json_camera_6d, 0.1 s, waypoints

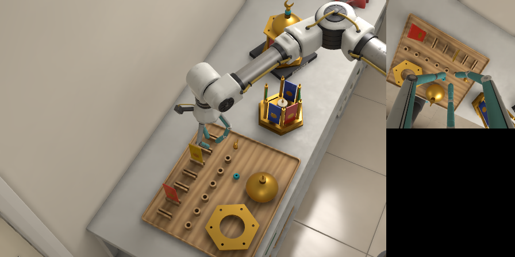R 55 38 1462, 9 56 82, 51 -73 45, 28, tips 0 -20 199, 17 10 200, -17 10 199. Base. Camera 2274, -8 -55 -83
{"arm": {"position": [0.055, 0.038, 1.462], "rotation": [-0.855, -0.379, 0.354, 0.510, -0.734, 0.448], "gripper": 0.028, "thumb": [0.000, -0.020, 0.199], "index": [0.017, 0.010, 0.200], "middle": [-0.017, 0.010, 0.199]}, "base": [0.000, 0.000, 0.000]}

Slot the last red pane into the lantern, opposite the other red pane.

{"arm": {"position": [0.006, 0.088, 1.446], "rotation": [-0.824, -0.419, 0.382, 0.562, -0.693, 0.452], "gripper": 0.028, "thumb": [0.000, -0.020, 0.199], "index": [0.017, 0.010, 0.199], "middle": [-0.017, 0.010, 0.199]}, "base": [0.000, 0.000, 0.000]}
